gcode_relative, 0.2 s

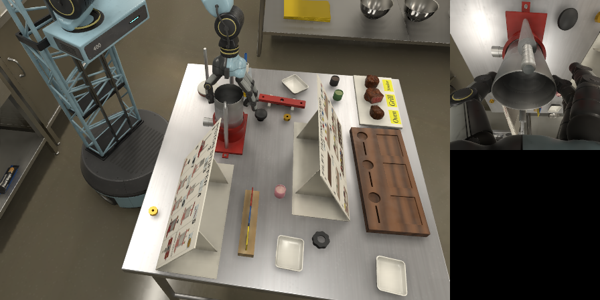R 678 58 192, 10 -18 -98, 91 41 1, 103, tips 0 -66 176, 30 94 176, 0 61 178, -30 95 176. Base. Camera 1127 -638 1024, -33 48 -81, 84 54 -2

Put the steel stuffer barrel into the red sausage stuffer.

G91 G1 X-0.1 Y0.0 Z0.7 A0.0 B0.0 C0.0 S103.5
M100 (thumb) 0.0 -2.1 -0.1
M100 (index) 0.0 1.2 -0.6
M100 (middle) 0.0 2.7 -0.7
